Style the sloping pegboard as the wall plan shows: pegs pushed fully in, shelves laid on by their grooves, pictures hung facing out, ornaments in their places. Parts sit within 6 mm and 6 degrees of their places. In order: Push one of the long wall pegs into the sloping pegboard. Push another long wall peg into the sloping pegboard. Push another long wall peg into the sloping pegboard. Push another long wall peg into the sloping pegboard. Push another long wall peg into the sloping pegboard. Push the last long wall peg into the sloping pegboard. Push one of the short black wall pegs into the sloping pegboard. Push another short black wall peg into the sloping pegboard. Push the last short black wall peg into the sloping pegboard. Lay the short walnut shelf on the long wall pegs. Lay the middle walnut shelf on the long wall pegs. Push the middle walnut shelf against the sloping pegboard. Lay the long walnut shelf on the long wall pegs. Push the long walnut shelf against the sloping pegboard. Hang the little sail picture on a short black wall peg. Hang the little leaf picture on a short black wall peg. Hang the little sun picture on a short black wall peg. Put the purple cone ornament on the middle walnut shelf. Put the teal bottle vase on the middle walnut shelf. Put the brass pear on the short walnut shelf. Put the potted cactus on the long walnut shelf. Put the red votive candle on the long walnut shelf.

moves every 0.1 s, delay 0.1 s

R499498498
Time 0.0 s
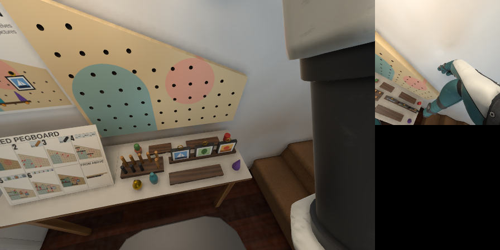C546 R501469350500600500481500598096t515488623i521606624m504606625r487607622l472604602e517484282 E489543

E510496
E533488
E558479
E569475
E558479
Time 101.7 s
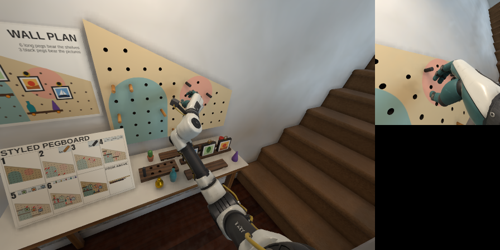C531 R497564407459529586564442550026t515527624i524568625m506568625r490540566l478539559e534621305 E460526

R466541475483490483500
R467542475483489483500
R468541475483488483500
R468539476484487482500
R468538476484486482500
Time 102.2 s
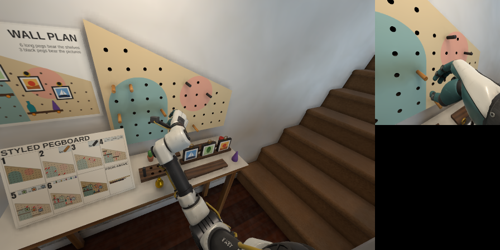C531 R479589393459566563534447578026t515527624i524568625m506568625r490540566l478539559e519627294 E460526

R469537476485486483500
R470537475485485483500
R471536476485485483500
R473534477486485483500
R475534477486484483500
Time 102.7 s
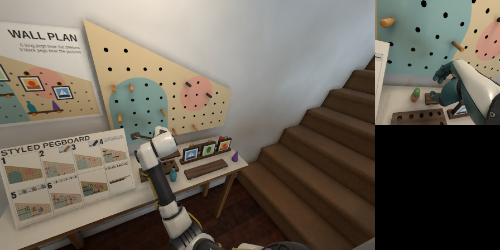C531 R462613378474593528492469595026t515527624i524568625m506568625r490540566l478539559e505626287 E460526

R477534478486484484500
R482531482488484485500
R486527487489486486500
R491521491492489488500
R496513495495492492500
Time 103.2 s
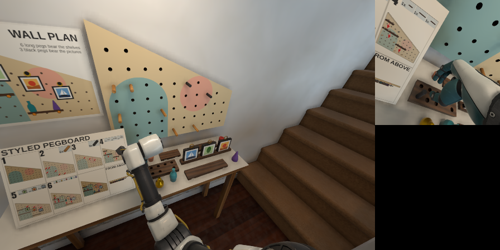C531 R454629370495600503464495593026t515527624i524568625m506568625r490540566l478539559e497623286 E460526

R499506497497496496500
hold
R500498499
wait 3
R500499500
hold
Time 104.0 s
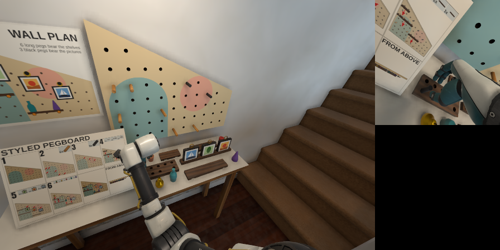C531 R454632369500600500459500591026t515527624i524568625m506568625r490540566l478539559e497623287 E460526

hold
hold
R500506499
R500514499
R500518498
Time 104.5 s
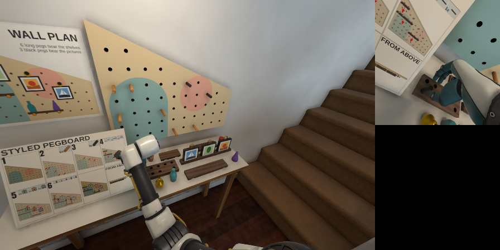C531 R454635369500600500459500591026t515527624i524568625m506568625r490540566l478539559e498624286 E460526

R499517498
R499516499
R500514499
R501508499
hold
